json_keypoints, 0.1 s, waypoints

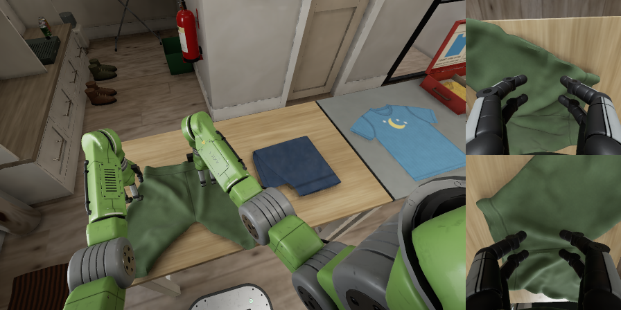R 544 -28 936, 0 0 -100, -100 0 0, 52, tips 18 -34 146, 18 34 147, -18 35 146, -18 -34 146. L 544 230 936, 0 0 -100, 100 -1 0, 52, tips 19 34 146, 18 -34 146, -18 -34 146, -18 34 146. Base. Camera 98 -15 1647, 57 -15 -81, -25 -97 0
{"right": {"points": [543.8, -28.0, 1056.2, 580.2, -27.9, 936.3, 507.9, -28.2, 936.2], "thumb": [18.2, -34.3, 146.5], "index": [18.4, 34.0, 146.8], "middle": [-18.4, 34.5, 146.5], "ring": [-18.4, -34.1, 146.5]}, "left": {"points": [544.0, 230.0, 1056.2, 580.3, 229.5, 936.3, 508.2, 230.1, 936.2], "thumb": [18.6, 34.0, 146.4], "index": [18.4, -34.1, 146.5], "middle": [-18.4, -34.5, 146.4], "ring": [-18.4, 34.4, 146.5]}, "base": [0.0, 0.0, 0.000]}

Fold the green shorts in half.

{"right": {"points": [545.2, -28.9, 1055.6, 581.4, -28.5, 935.6, 509.5, -28.4, 935.5], "thumb": [18.3, -35.0, 146.4], "index": [18.4, 33.8, 146.8], "middle": [-18.4, 35.1, 147.0], "ring": [-18.4, -33.8, 146.4]}, "left": {"points": [546.3, 228.9, 1055.6, 581.5, 229.3, 935.4, 509.8, 229.5, 935.8], "thumb": [18.6, 34.4, 146.4], "index": [18.4, -33.8, 146.4], "middle": [-18.4, -34.1, 146.4], "ring": [-18.4, 34.9, 146.8]}, "base": [12.1, -4.1, 0.000]}
